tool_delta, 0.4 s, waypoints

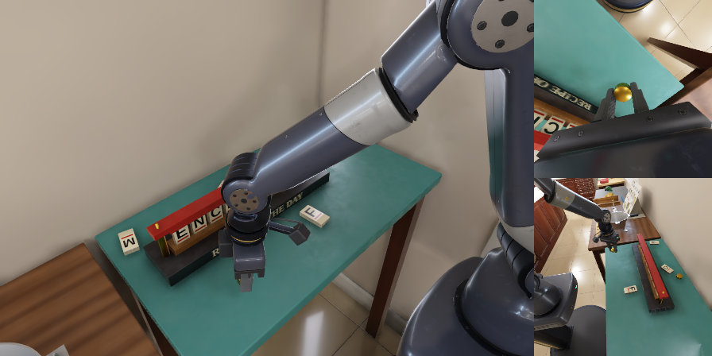R -58 545 397, -10 99 1, 14 3 -99, 29. Camera 626, -2 62 78, 100 3 0

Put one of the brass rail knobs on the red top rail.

R464475465500500440486
